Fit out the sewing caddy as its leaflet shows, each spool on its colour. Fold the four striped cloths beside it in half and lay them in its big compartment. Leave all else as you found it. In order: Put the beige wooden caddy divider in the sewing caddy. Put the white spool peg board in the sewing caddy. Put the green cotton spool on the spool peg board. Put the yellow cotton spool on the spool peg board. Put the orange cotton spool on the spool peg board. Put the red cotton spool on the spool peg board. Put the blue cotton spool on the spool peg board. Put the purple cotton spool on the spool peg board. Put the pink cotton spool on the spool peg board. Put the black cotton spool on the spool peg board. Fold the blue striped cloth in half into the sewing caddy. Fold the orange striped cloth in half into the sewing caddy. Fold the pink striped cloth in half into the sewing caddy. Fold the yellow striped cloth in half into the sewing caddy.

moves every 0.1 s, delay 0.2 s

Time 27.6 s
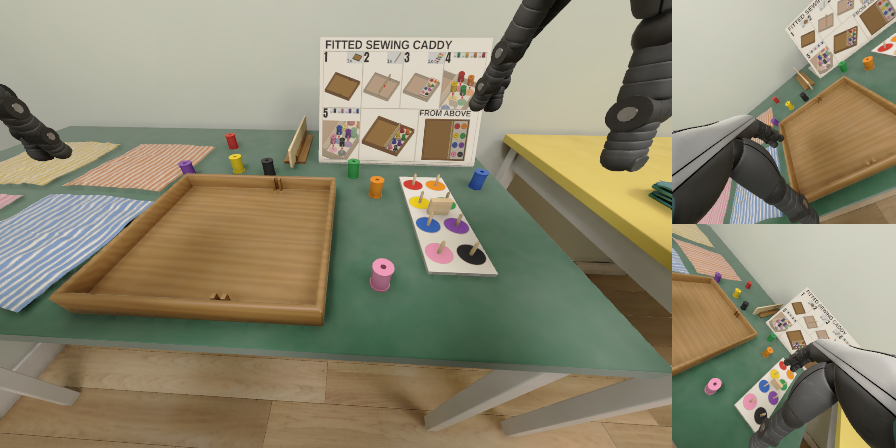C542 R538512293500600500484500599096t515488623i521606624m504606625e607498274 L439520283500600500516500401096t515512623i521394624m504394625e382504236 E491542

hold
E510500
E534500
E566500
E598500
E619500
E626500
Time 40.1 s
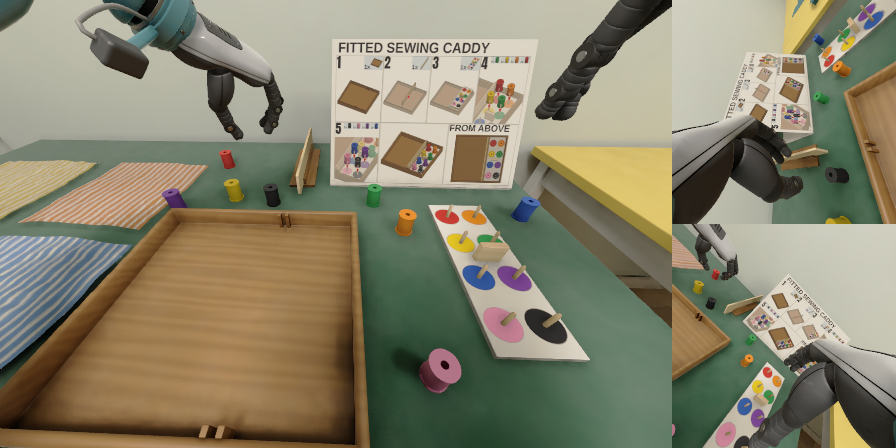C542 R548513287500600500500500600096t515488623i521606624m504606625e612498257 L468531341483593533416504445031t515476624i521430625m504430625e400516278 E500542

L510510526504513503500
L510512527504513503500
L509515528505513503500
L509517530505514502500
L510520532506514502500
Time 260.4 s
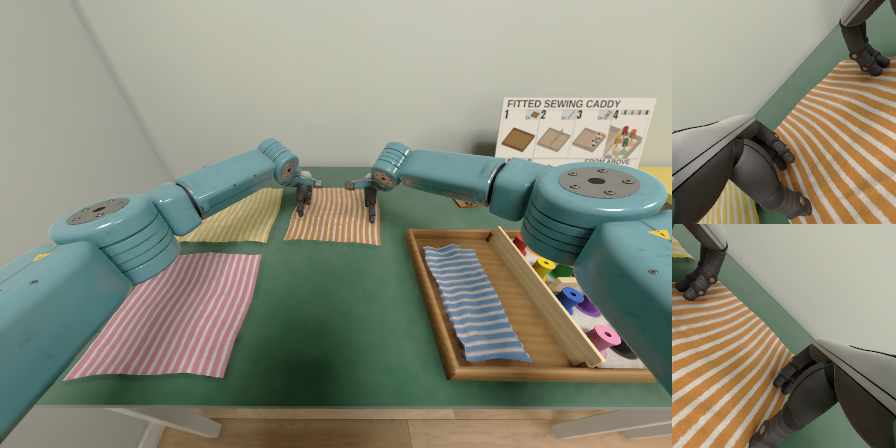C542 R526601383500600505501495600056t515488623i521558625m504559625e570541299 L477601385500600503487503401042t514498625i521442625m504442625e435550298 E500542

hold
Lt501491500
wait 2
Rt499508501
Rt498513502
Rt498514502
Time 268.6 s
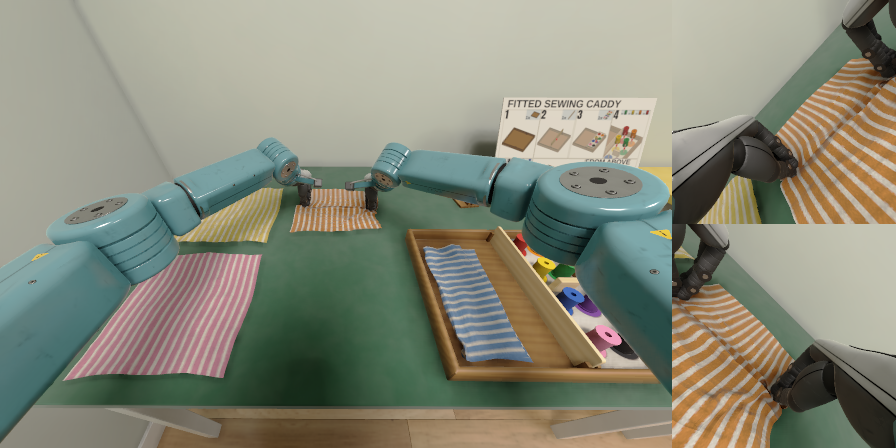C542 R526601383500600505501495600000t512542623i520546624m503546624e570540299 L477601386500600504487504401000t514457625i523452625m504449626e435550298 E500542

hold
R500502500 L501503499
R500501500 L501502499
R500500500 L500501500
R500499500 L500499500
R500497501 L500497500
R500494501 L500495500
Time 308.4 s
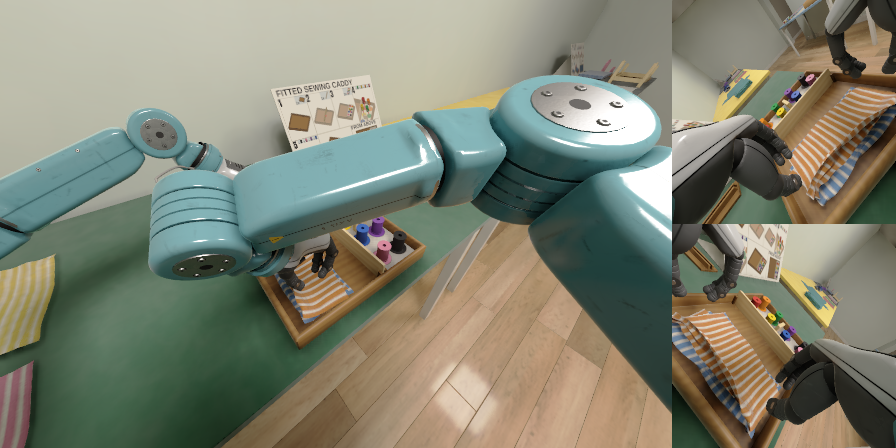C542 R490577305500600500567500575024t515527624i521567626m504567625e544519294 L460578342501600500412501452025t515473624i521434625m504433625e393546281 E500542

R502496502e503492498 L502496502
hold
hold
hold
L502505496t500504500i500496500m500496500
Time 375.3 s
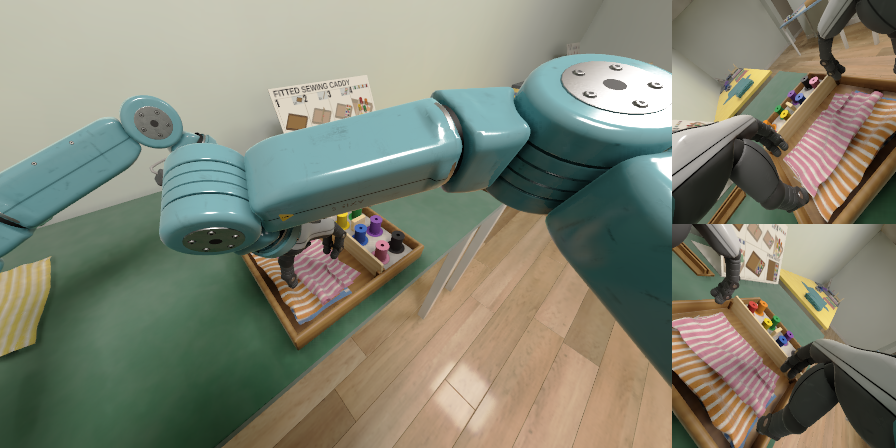C542 R492575310500600500564500577065t515507624i521586625m504587625e548518294 L459575344500600500415500448056t515488624i521418626m504418625e393547281 E500542

R515500539500487500500t500501500i500498500m500498500e524490499 L499500522500482500500t500495500i500504500m500502500
R515499540500486500500t500504500i500495500m500495500 L500500522500481500500t500499500i500502500m500502500
R515500540500486500500t500503500i500496500m500495500 L501500522500481500500t500496500i500504500
R514500541501487500500t500507500i500496500m500498500e522509503 L501500521501482501500t500501500i501500500
R513499541501487500500t500501500i500499500m500498500e519511503 L501499520501482501500
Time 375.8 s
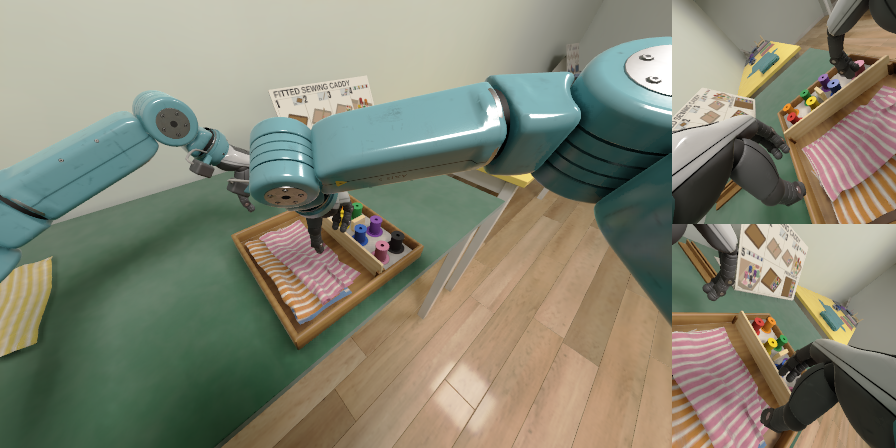C542 R499575330500600499544500590051t515514624i521579625m504580625e560516295 L459575355500600499436500423045t515482624i521422626m504422625e398545285 E500542

R513500541500486500500t500504500i500497500m500497500 L502499520500483500500t500502500i500499500
R512499541500486501500t500498500i500501500m500499500 L503499520500484500500
R511500541500486501500t500499500 L504500519501485500500e515493509
R510500538501487500500i500501500 L504500517501487500500
R508500533501489500500 L503500515501489500500
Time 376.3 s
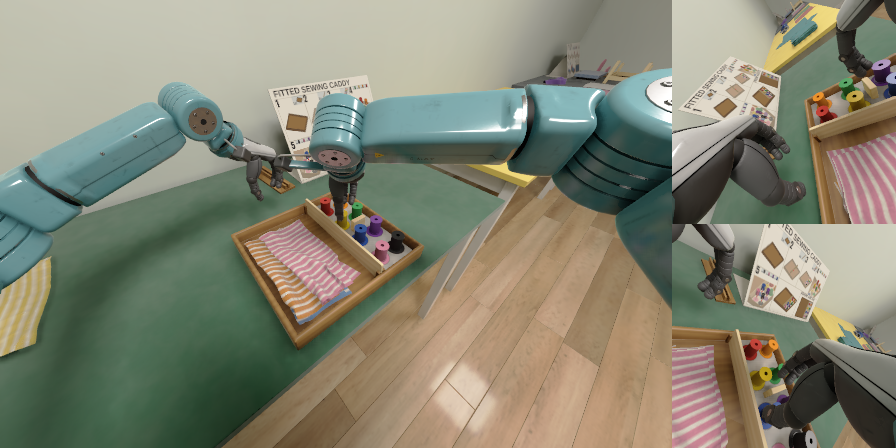C542 R505575349500600499523501597043t515518624i521576625m504576625e567520296 L460575365500600499460499408046t515483624i521423626m504422625e404543289 E500542

R505500525501491500500 L503500511500491500500
R503500518500494500500 L503500508500494500500
R502500510500497500500 L501499505500497500500
hold
L500500500
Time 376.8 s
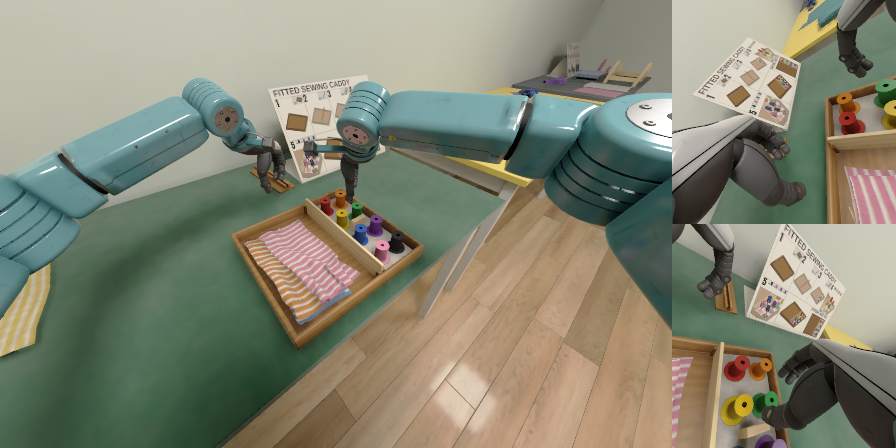C542 R509574366501600499505501600046t515516624i521577625m504577625e567525297 L462574372500600500478500402046t515484624i521423626m504422625e411541293 E500542

hold
hold
B499501504
B498504516
B495509531
B492513546
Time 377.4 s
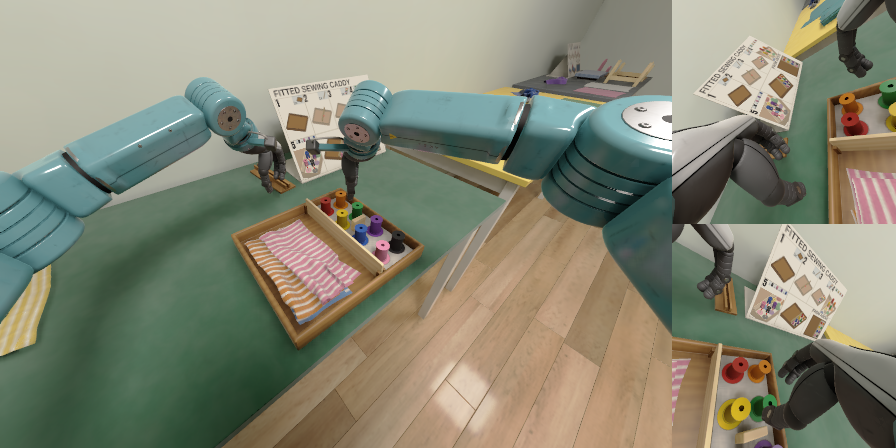C542 R509575366500600500504500600046t515516624i521577625m504577625e566525298 L462574372500600500479500402046t515484624i521423626m504422625e410541291 E500542

B490515557
B489517564
B489518567
B489517565
B490515559
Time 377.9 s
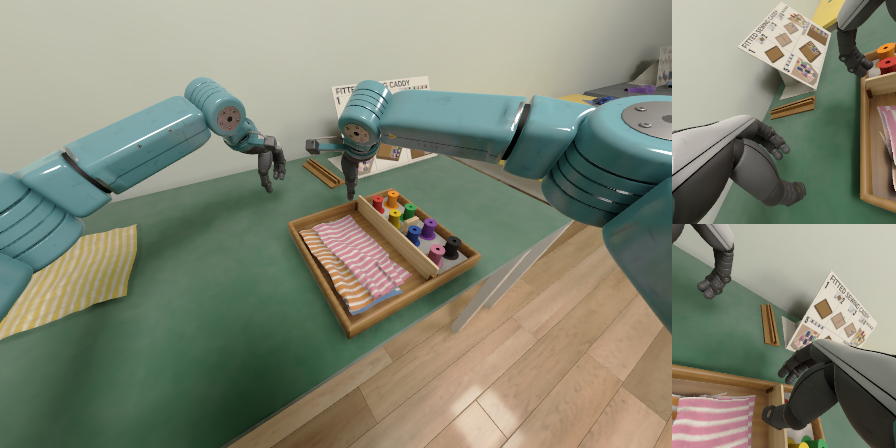C542 R509574366500600500504500600046t515516624i521577625m504577625e563525298 L462574372500600500479500402046t515484624i521423626m504422625e408541289 E500542

B492513548
B494509535
B497505520
B499502509
B500504513
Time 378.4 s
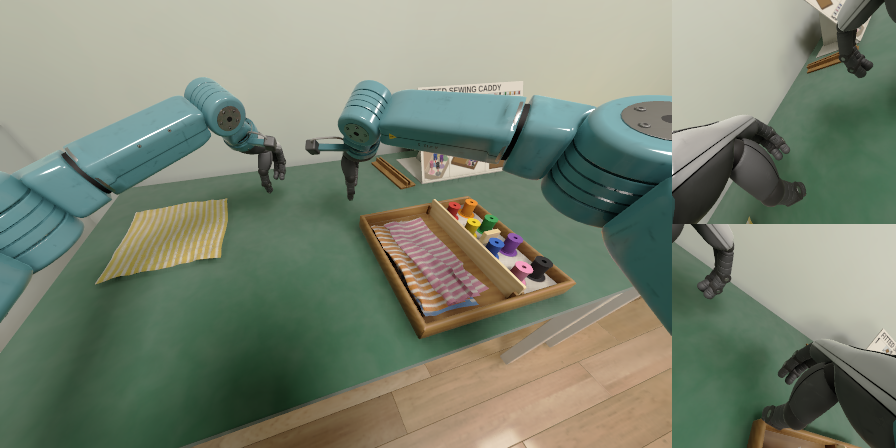C542 R510574366501600500504500600046t515516624i521577625m504577625e567525297 L462574372501600500479500402046t515484624i521423626m504422625e411541292 E500542

B500509528
B500514544
B499517556
B499519563
B499520566
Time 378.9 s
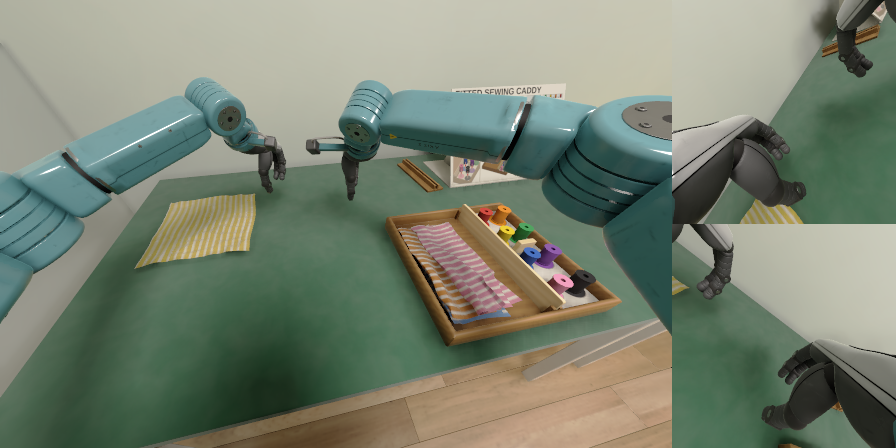C542 R509574366500600500504500600046t515516624i521577625m504577625e567525297 L462574372500600500479500402046t515484624i521423626m504422625e411541293 E500542

B499520565
B499519560
B499516550
B499511537
B499506522
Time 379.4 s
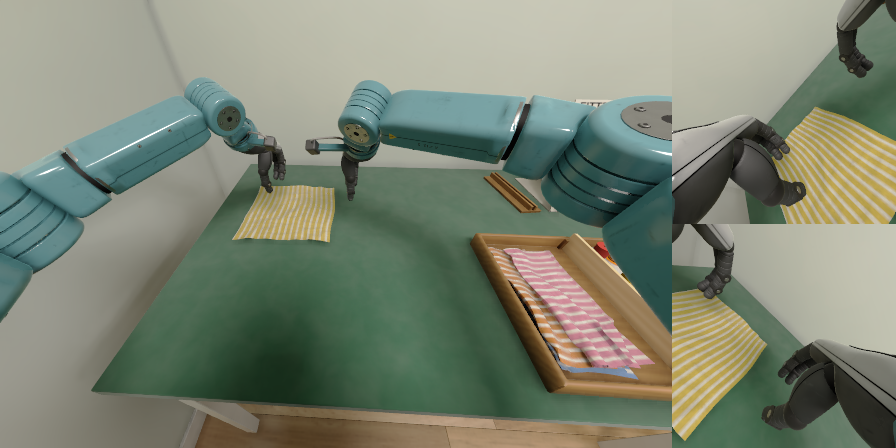C542 R509574366501600500504500600046t515516624i521577625m504577625e565525298 L462574372500600500479500402046t515484624i521423626m504422625e409541291 E500542

hold
hold
hold
hold
hold
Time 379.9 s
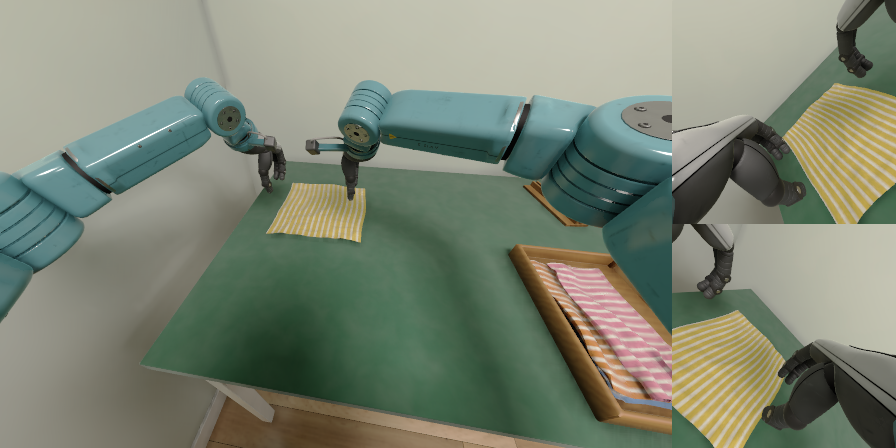C542 R510574366501600500504500600046t515516624i521577625m504577625e567525297 L462574372500600500479500402046t515484624i521423626m504422625e411541293 E500542

hold
Lt500504500i500502500m500503500
Lt501514501i501505501m500505502
Lm499505502
Lt500511500i501505501m499505501
Lt499509499i500505500m500506500
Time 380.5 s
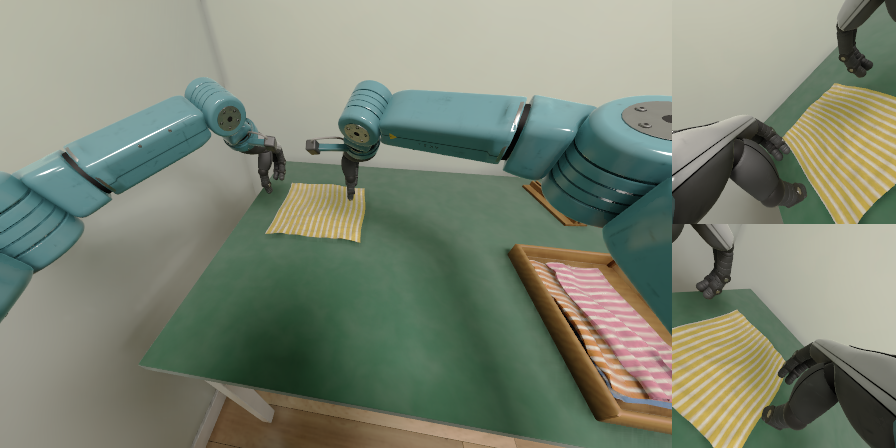C542 R509574366500600500504500600046t515516624i521577625m504577625e567525297 L462574372500600500479500402051t515491625i521425626m504425626e412541293 E500542

Li500506500m500507500
Li500506500m501507500
Li500506500m500507499
Li500507499m500508498
Li499508499
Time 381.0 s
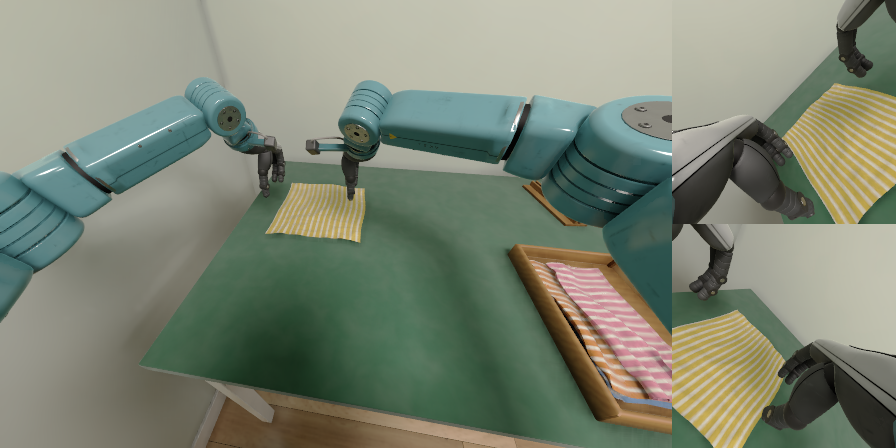C542 R509574366500600500504500600046t515516624i521577625m504577625e567525297 L462574372500600500479500402053t515502624i522433627m504435627e412541293 E500542

hold
hold
hold
Rt500486500i501495501m500494501
Rm499495501
